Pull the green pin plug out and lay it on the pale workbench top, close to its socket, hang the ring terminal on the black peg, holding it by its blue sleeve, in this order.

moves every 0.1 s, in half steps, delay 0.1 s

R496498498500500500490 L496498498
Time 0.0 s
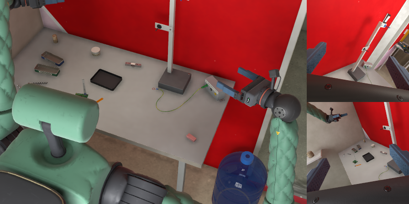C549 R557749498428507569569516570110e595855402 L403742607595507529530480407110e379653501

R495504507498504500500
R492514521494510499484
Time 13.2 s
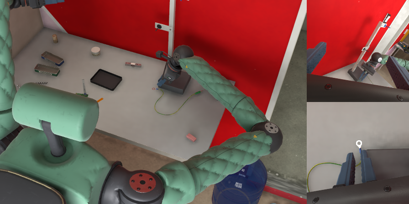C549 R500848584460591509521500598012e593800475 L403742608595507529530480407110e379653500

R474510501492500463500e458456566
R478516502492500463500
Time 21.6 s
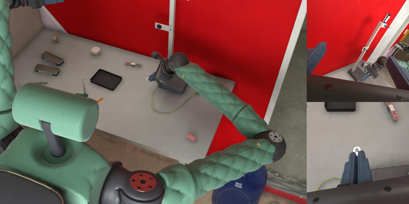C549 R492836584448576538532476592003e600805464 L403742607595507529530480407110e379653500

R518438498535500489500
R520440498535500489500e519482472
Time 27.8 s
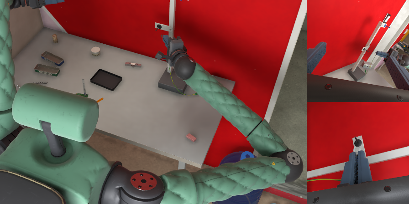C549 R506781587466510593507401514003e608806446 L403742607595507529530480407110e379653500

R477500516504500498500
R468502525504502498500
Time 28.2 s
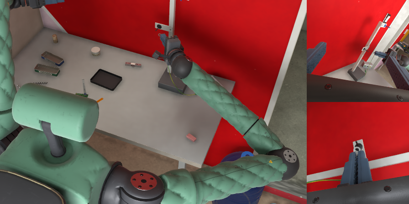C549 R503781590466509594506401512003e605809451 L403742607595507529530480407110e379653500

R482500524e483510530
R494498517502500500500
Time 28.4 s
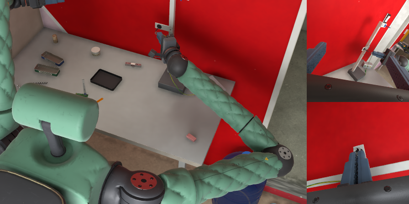C549 R500782593467507594505401510003e603811455 L403742608595507529530480407110e379653500

R501500514
R508500515
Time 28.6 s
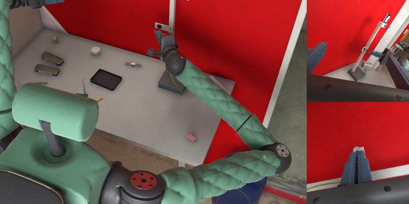C549 R499782595467507594505401509003e601812457 L403742608595507529530480407110e379653500

R508500519
R510502523
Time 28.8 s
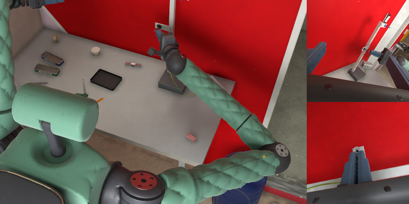C549 R499782597467507594505401509003e601812458 L403742607595507529530480407110e379653500

R510502523
R508500519
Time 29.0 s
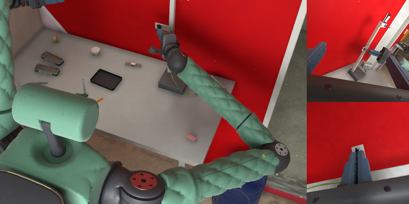C549 R501783601467507594505401509003e600812459 L403742607595507529530480407110e379653500

R506500516
hold
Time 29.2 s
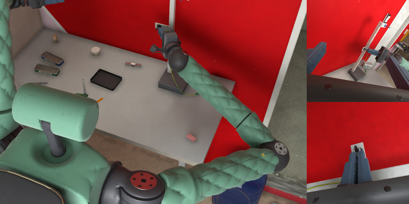C549 R502783602467507594505401509003e600811459 L403742608595507529530480407110e379653500

hold
hold
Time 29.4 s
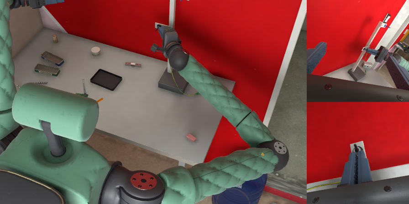C549 R502783603467507594505401509003e600811460 L403742607595507529530480407110e379653500

hold
hold
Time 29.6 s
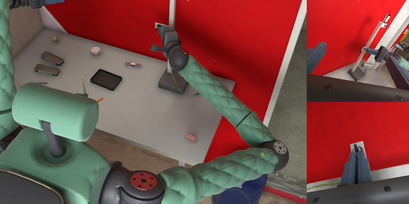C549 R502783603467507594505401509003e600811460 L403742607595507529530480407110e379653500

R500498498
hold
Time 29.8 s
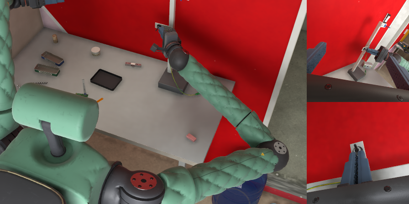C549 R502783603467507594505401509003e600811460 L403742607595507529530480407110e379653500

R500496498
hold
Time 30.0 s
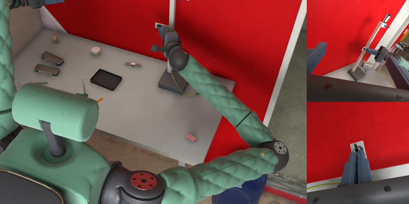C549 R502783603467507594505401509003e600811460 L403742607595507529530480407110e379653500

hold
hold
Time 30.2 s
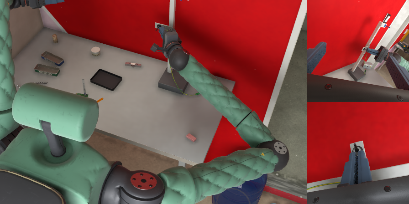C549 R502783603467507594505401509003e600811460 L403742607595507529530480407110e379653500

hold
hold
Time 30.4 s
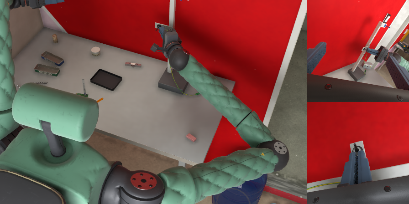C549 R502783603467507594505401509003e600811460 L403742607595507529530480407110e379653500

hold
hold
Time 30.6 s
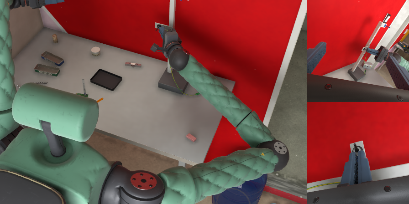C549 R502783603467507594505401509003e600811460 L403742607595507529530480407110e379653500

hold
hold
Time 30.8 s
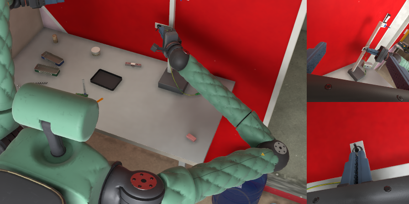C549 R502783603467507594505401509003e600811460 L403742607595507529530480407110e379653500

hold
hold
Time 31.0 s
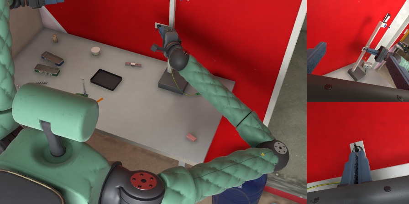C549 R502783603467507594505401509003e600811460 L403742607595507529530480407110e379653500

hold
hold
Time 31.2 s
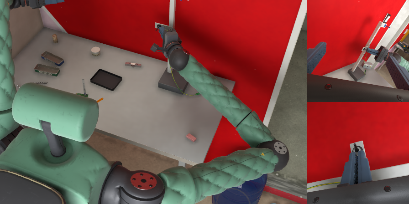C549 R502783603467507594505401509003e600811460 L403742607595507529530480407110e379653500

hold
hold
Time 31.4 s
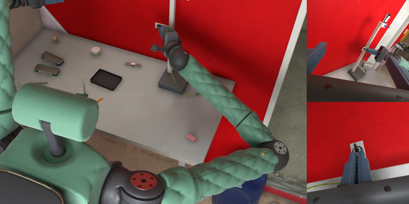C549 R502783603467507594505401509003e600811460 L403742607595507529530480407110e379653500

hold
hold
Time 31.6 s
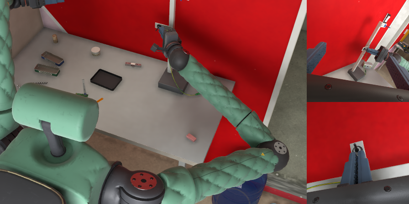C549 R502783603467507594505401509003e600811460 L403742607595507529530480407110e379653500

hold
hold
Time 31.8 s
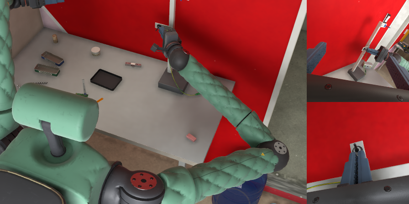C549 R502783603467507594505401509003e600811460 L403742607595507529530480407110e379653500

hold
hold
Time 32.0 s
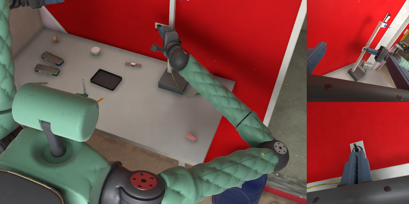C549 R502783603467507594505401509003e600811460 L403742607595507529530480407110e379653500

hold
hold
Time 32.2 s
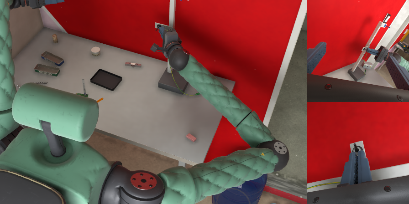C549 R502783603467507594505401509003e600811460 L403742607595507529530480407110e379653500

hold
R500498498500500500521
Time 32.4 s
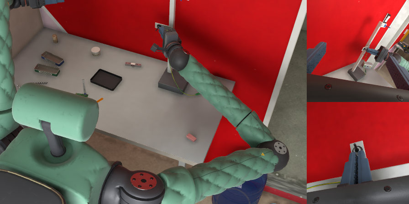C549 R502783603467507594505401509003e600811460 L403742607595507529530480407110e379653500

hold
hold
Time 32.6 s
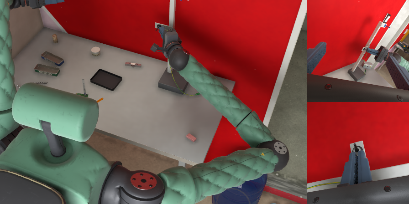C549 R502783603467507594505401509003e600811460 L403742607595507529530480407110e379653500

hold
hold
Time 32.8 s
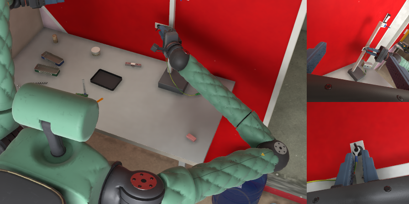C549 R502783603467507594505401509024e600811460 L403742607595507529530480407110e379653500

R501496492
R504496483
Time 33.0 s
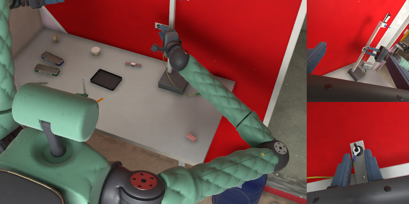C549 R502783603467507594505401509024e600811460 L403742607595507529530480407110e379653500

R509494471e504520482
R510494457e507526471
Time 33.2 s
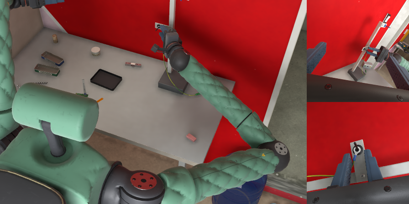C549 R503783601467507594505401509024e601813457 L403742607595507529530480407110e379653500

R507496443
R499494430
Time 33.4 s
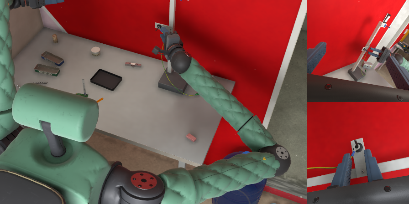C549 R504783596467507594505401509024e603815453 L403742607595507529530480407110e379653500

R490496423
R486496419
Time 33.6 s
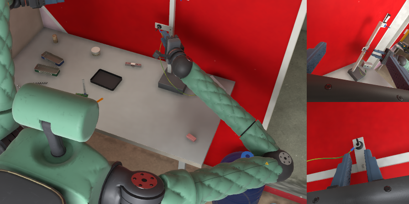C549 R504783591467507594505401509024e604815450 L403742607595507529530480407110e379653500

R483496425e514506460
R486496437
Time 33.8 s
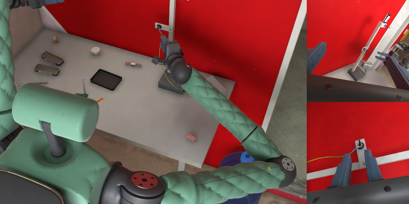C549 R503783582467507594505401509024e605816445 L403742607595507529530480407110e379653500

R490496461
hold
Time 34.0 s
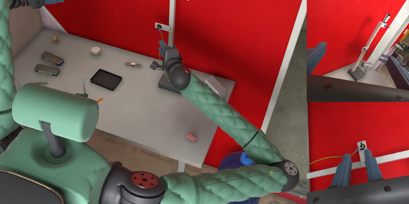C549 R502782576467507594505401509024e607816442 L403742607595507529530480407110e379653500

R496496496
hold
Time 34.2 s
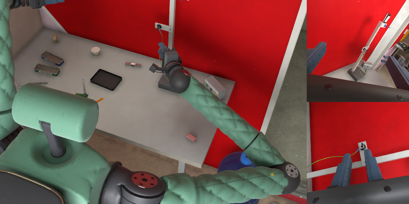C549 R501783574467507594505401509024e607817441 L403742607595507529530480407110e379653501

hold
hold
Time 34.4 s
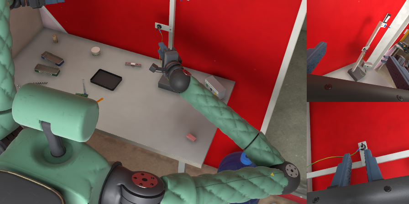C549 R501783574467507594505401509024e607817440 L403742607595507529530480407110e379653501

hold
R498498498
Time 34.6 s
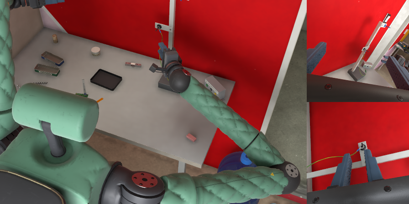C549 R501782574467507594505401509024e607817440 L403742607595507529530480407110e379653500

hold
hold
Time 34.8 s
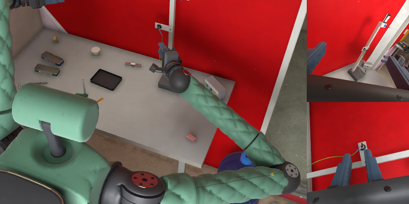C549 R501783574467507594505401509024e607817440 L403742607595507529530480407110e379653500

hold
hold
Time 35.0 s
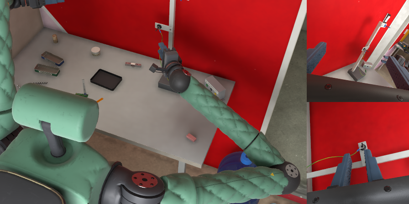C549 R501783574467507594505401509024e607817440 L403742607595507529530480407110e379653500

done
